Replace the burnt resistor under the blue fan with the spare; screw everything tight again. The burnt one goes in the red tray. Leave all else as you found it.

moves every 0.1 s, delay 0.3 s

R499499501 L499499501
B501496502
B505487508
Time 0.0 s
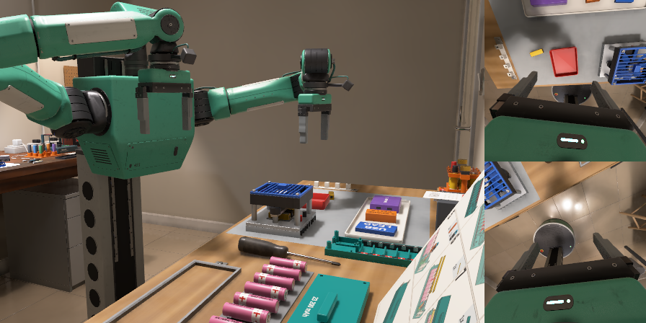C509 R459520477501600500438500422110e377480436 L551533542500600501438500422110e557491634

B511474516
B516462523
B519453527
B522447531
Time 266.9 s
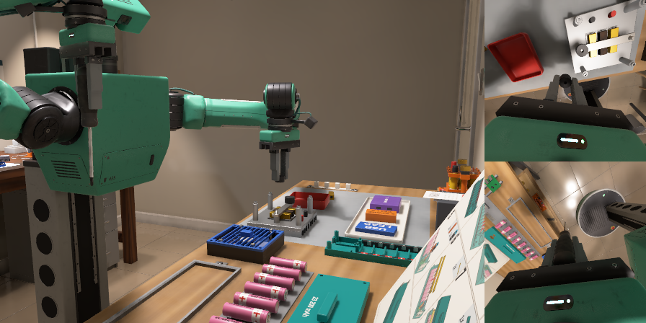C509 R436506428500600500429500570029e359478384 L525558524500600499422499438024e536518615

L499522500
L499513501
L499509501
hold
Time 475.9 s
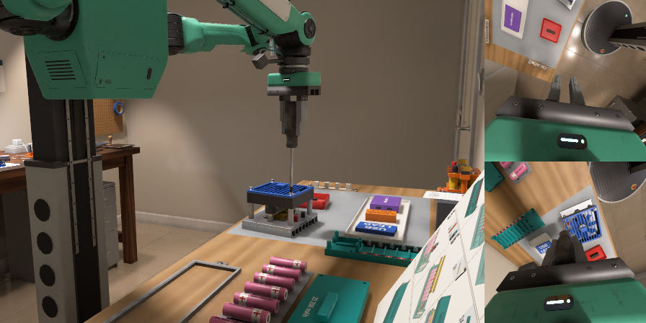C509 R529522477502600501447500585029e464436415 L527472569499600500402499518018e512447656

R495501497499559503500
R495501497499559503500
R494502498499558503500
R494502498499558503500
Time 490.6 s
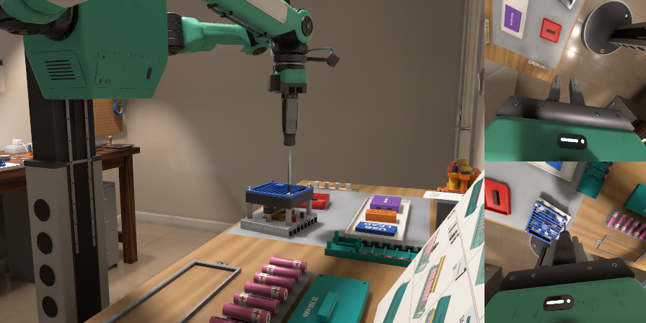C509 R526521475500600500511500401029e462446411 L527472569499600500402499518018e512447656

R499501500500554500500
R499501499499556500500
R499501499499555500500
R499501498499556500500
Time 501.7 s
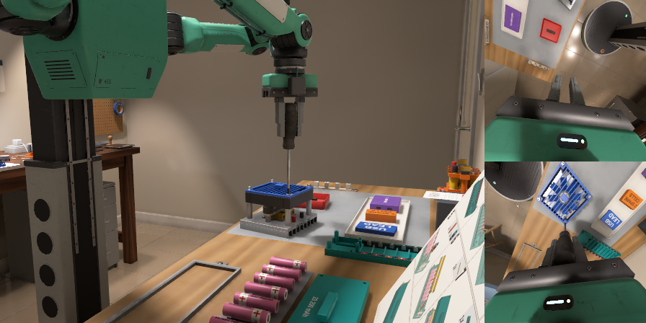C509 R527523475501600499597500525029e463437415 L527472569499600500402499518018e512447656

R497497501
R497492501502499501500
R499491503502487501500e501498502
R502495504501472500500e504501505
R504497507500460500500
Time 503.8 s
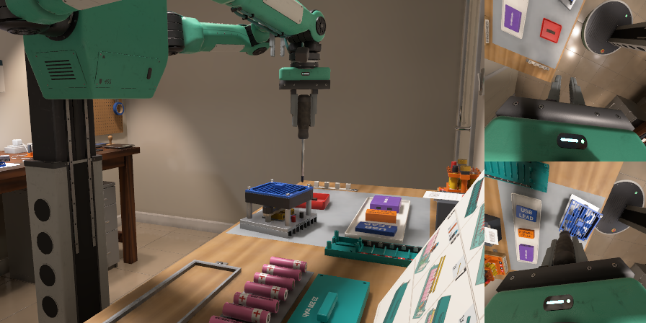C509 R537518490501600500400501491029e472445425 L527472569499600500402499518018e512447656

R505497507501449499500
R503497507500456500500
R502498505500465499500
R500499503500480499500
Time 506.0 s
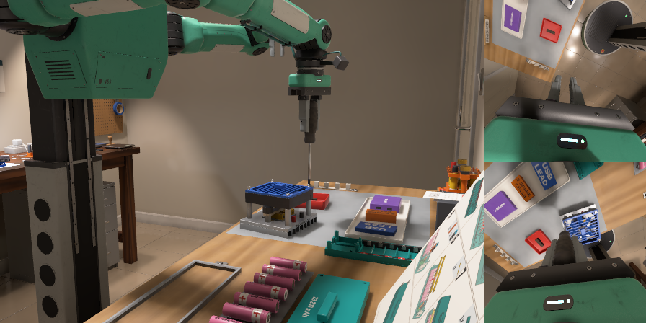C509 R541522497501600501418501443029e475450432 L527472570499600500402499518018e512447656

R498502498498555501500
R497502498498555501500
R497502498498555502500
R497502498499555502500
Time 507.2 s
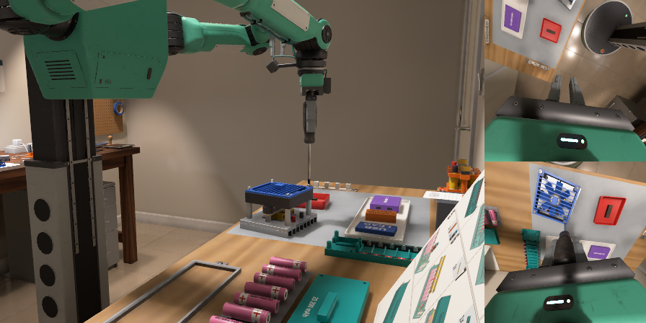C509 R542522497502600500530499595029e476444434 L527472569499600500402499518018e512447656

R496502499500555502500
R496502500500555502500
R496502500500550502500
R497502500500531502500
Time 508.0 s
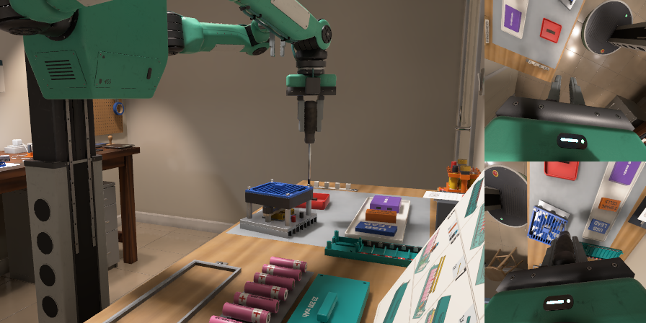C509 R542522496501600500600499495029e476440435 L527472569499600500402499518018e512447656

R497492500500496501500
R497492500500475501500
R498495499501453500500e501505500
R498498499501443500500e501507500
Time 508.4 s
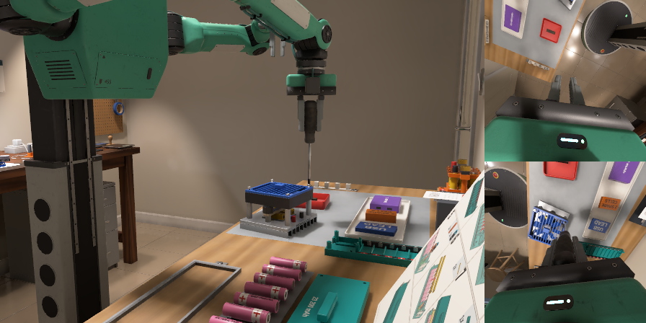C509 R541521497501600500600499495029e476440435 L527472569499600500402499518018e512447656

R499499499501442499500
R499499500501442499500
R499499500500442499500
R499499500500441499500
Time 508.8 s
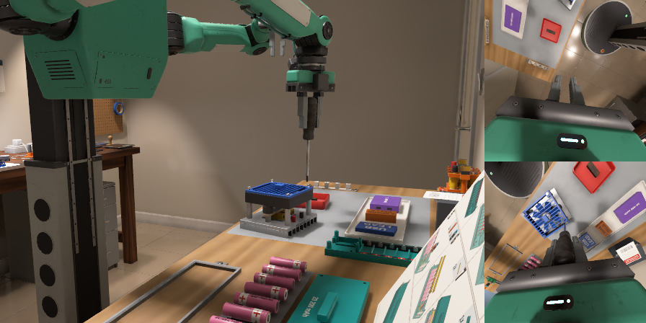C509 R541520497499600500580501560029e476441435 L527472569499600500402499518018e512447656

R498499500501441499500
R498498499501442500500
R498499499500442500500e501503502
R499499500501442499500
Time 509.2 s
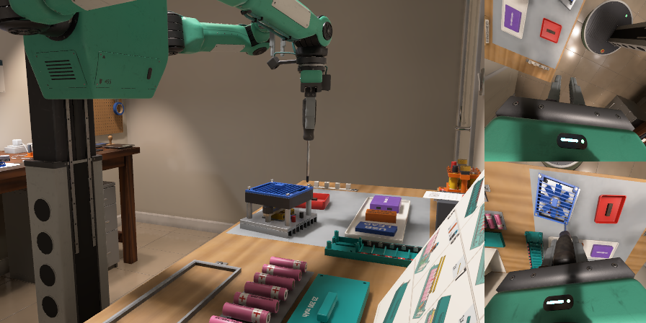C509 R541520497500600500504500600029e476444434 L527472569499600500402499518018e512447656

R499498501501441499500
R498499500501441499500
R498499500500442500500
R498499499500442500500
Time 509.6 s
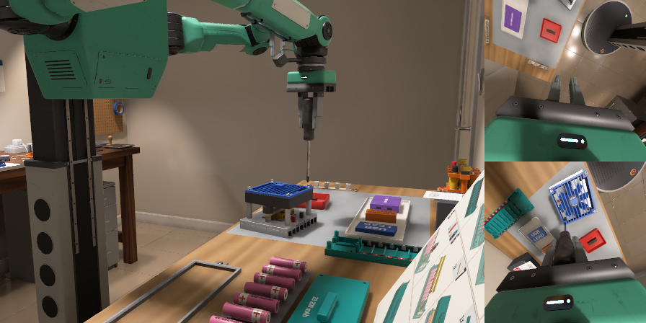C509 R541520497500600500426500567029e476445433 L527472569499600500402499518018e512447656

R498498500501442499500
R498499499501441499500
R498499499500441500500
R498499500500442500500e502502504
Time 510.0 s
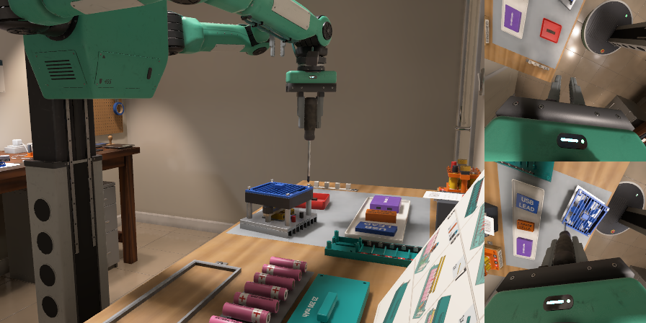C509 R541520497500600500403500474029e475448432 L527472569499600500402499518018e512447656

R498499500501442499500
R498499499501441499500
R498498499500445500500
R498498499500466500500
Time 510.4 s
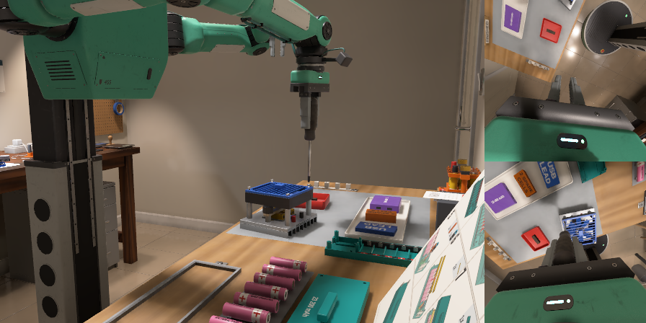C509 R541520497500600500459500409029e475449432 L527472569499600500402499518018e512447656

R499499500500488500500
hold
hold
R498502499
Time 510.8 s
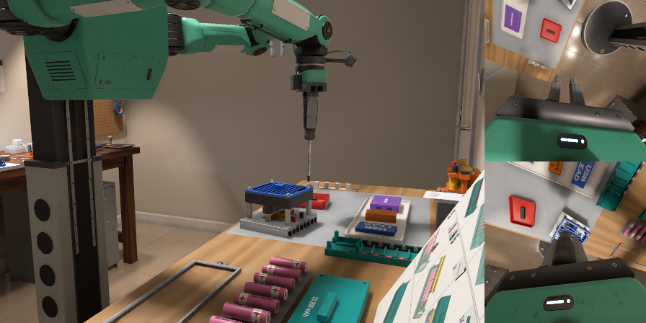C509 R541520497500600500510500400029e475450432 L527472569499600500402499518018e512447656

R499505500500504500500
R499505500500524500500
R499502500500546500500
R498500500500557500500
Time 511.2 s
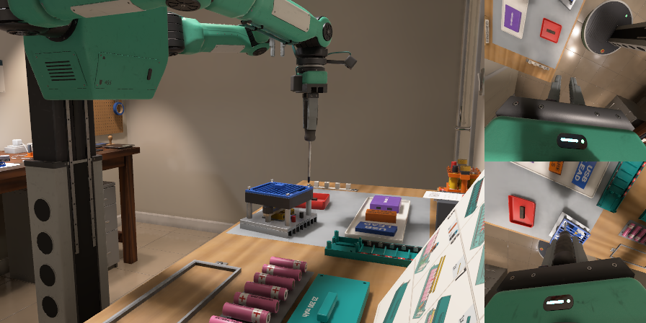C509 R541521497499600500508500400029e475451432 L527472569499600500402499518018e512447656

R498500499499558500500e501497502
R499500499499559500500
R499500499499559501500
R499500499499558501500
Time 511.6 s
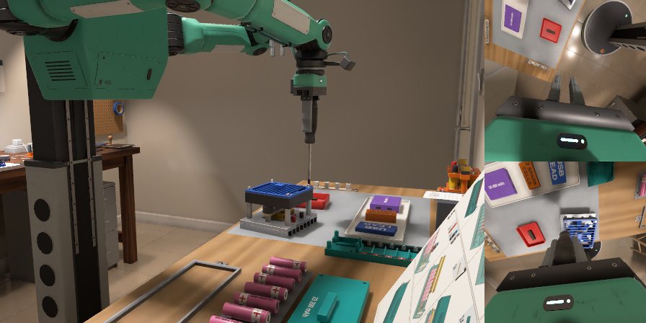C509 R541522497500600501445501417029e475451432 L527472569499600500402499518018e512447656

R498500498499559501500
R498500498499559501500e501495503
R498500498499559501500 Le502503497
R498500499498558501500
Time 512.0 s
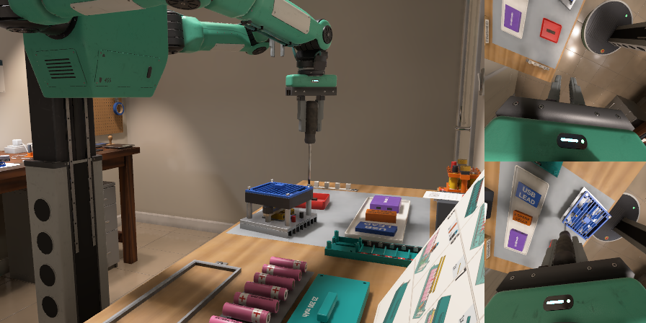C509 R542522497501600501400501501029e476450433 L527472569499600500402499518018e512446656

R497500499498558502500
R497501498499559502500e502495505
R497501498499558502500
R497501499499558502500
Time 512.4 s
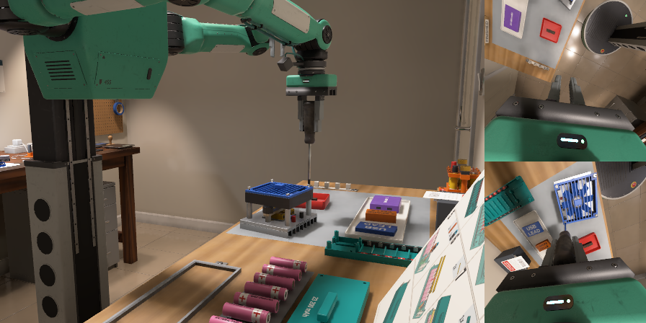C509 R542522497501600501429500571029e476448433 L527472569499600500402499518018e512447656

R496501499499558502500
R496501499499558502500
R496501499499559502500
R497501499500559502500
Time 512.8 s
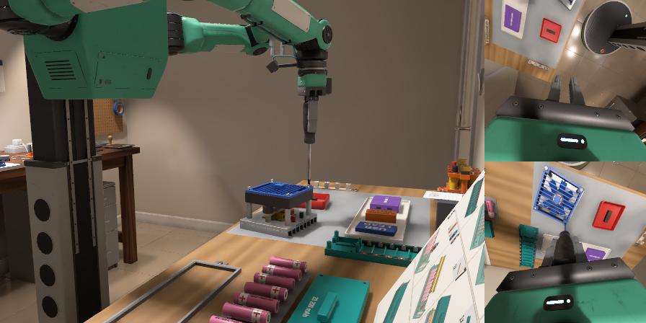C509 R542522497501600500510500600029e476446433 L527472569499600500402499518018e512447656

R497501499500559502500
R497501500500559502500
R497500500500555502500
R497496500500534502500
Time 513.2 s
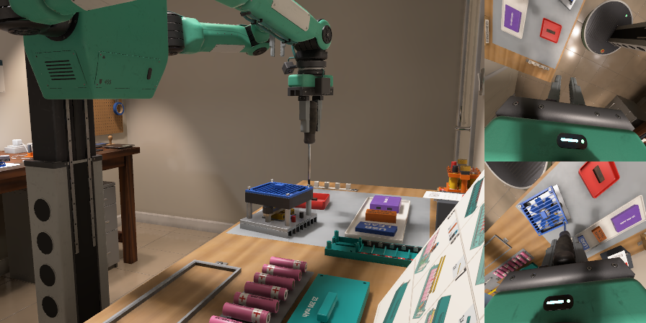C509 R542522496501600500589499546029e476443434 L527472569499600500402499518018e512447656

R497492500500508501500
R497492500500477501500e501498503
R498496500501453500500e501502502
R499498500501444499500
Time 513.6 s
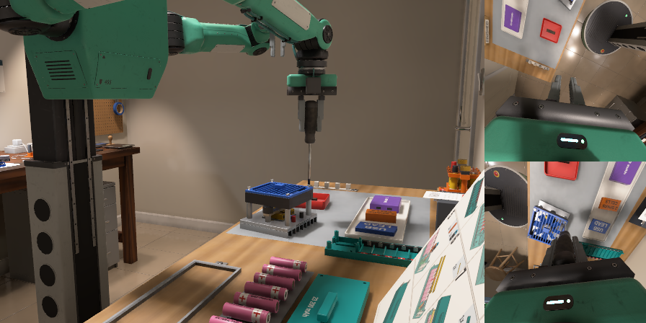C509 R541521496500600500600500496029e476442435 L527472569499600500402499518018e512447656

R499499499501442499500
R499499499500441499500
R499499499500442499500
R499498500501442499500
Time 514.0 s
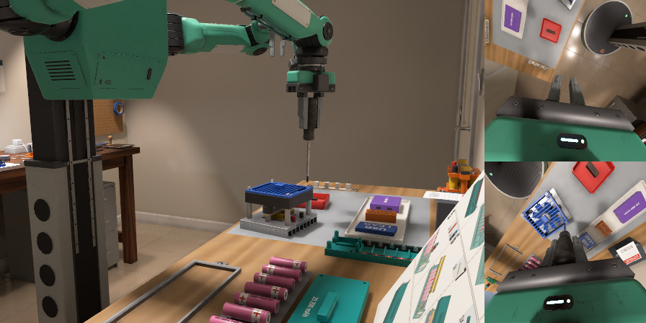C509 R541520497500600500580500560029e476442435 L527472569499600500402499518018e512447656

R498498500501441500500
R498499500501441500500
R499499500501441499500
R499499500501441499500
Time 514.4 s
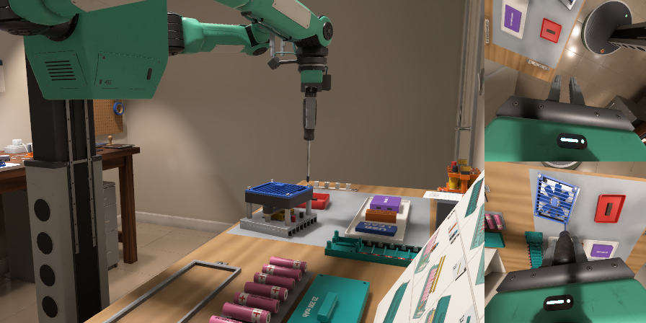C509 R541520497500600500505500600029e476445434 L527472569499600500402499518018e512447656

R498499500500441499500e502503503
R498499499500442499500
R498498500501442500500
R498499500501441500500
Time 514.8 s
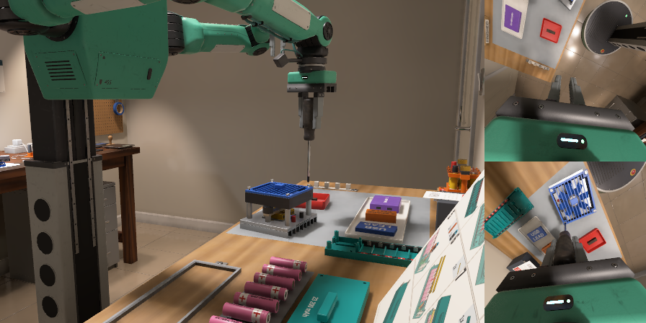C509 R542520497500600500426500567029e476447433 L527472569499600500402499518018e512447656

R498499500501441499500
R498499499500442499500
R498499499500442500500
R498499500500441500500e500501501
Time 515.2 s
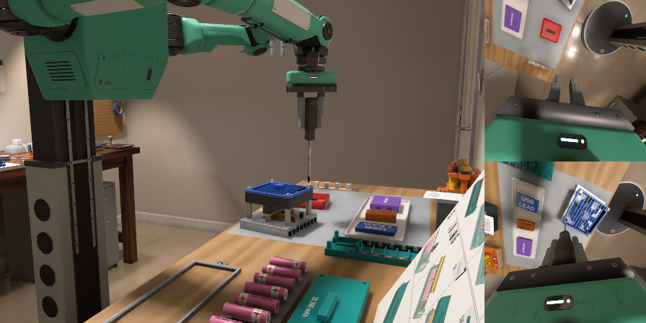C509 R541520497500600500401500485029e475449433 L527472569499600500402499518018e512447656

R498498500501441499500
R498498499501441499500
R498500499500445500500
R499499499500466500500
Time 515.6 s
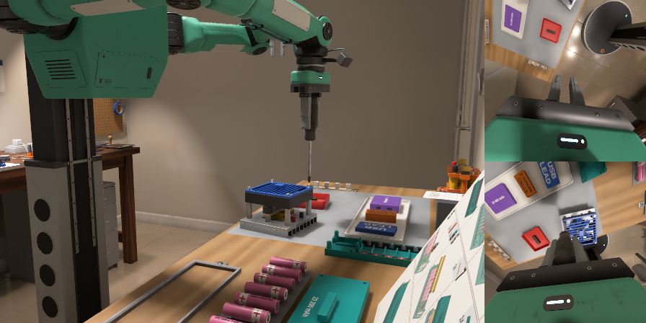C509 R541520497500600500449500414029e475450432 L527472569499600500402499518018e512446656

R499499500500488500500
hold
hold
R498502499
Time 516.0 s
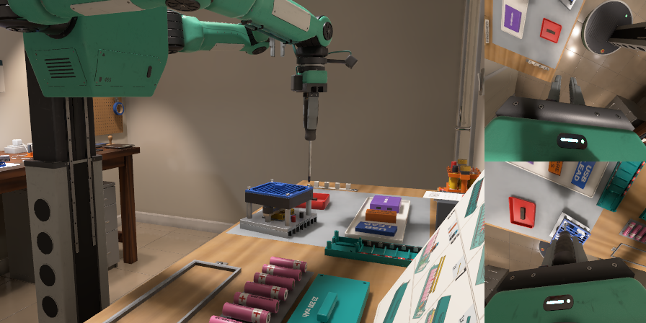C509 R541520497500600500510500401029e475451432 L527472569499600500402499518018e512446656

R498505499500504500500
R498505500500524500500
R499502500500546500500
R499500500499557500500
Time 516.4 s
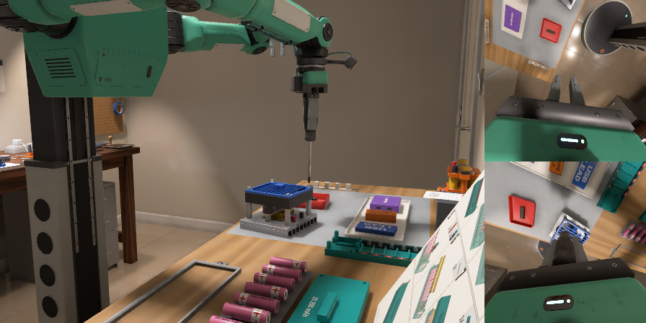C509 R541521497500600500508500400029e475451432 L527472569499600500402499518018e512446656

R499500499499559500500
R499500499499558500500
R499500498499558500500
R498500499499558500500
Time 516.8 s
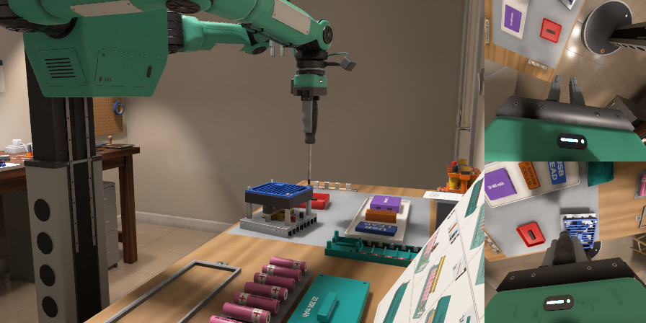C509 R541522497500600500436500423029e476451433 L527472570499600500402499518018e512446656

R498500498499559500500
R498500498499559501500
R498500498499559501500
R498500499498559502500
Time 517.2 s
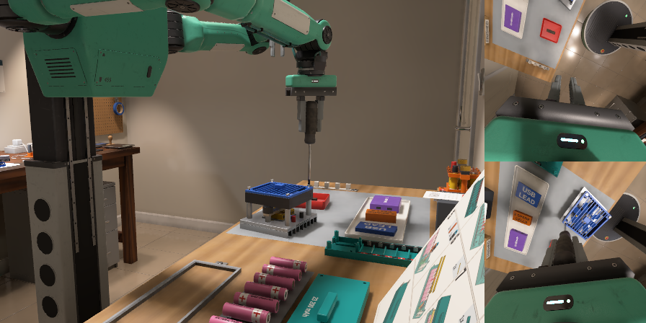C509 R541522497501600501400501501029e475451432 L527472569499600500402499518018e512446656

R498500499498558502500e503497506
R497500499498558502500
R497500498499559502500
R497500498499558502500
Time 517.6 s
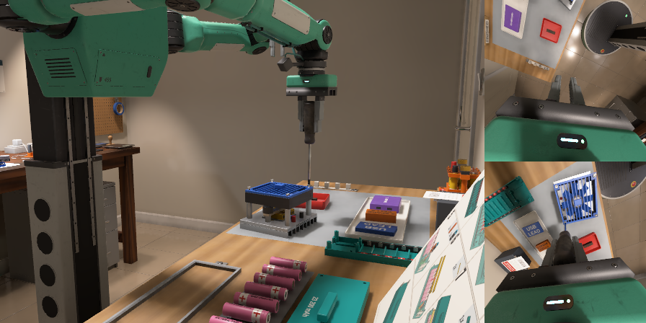C509 R542522497501600501430500571029e475451432 L527472569499600500402499518018e512446656

R496500499499559502500
R496500499499558502500
R497500499499558502500e502496505
R497500500499558502500
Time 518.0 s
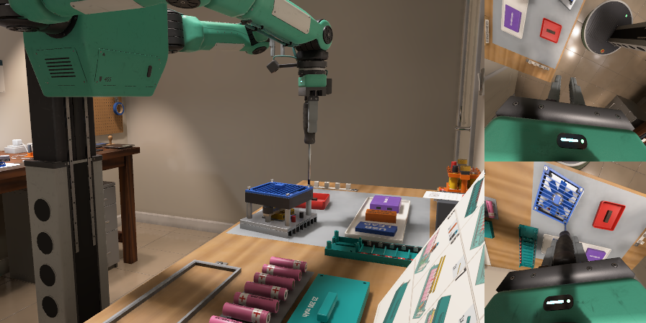C509 R542522497501600500521499598029e476449433 L527472569499600500402499518018e512446656

R497500500499559502500
R497500500500559502500
R497500500500554502500
R497496500500533501500
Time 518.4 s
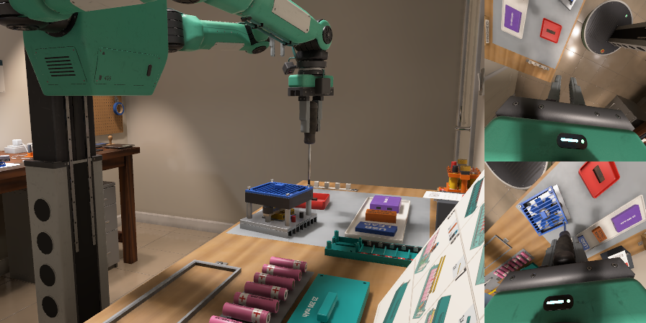C509 R542522497501600500583500555029e476447433 L527472569499600500402499518018e512445657

R497492500501508501500
R497492500501478501500
R498495499500454500500
R499498499500443499500
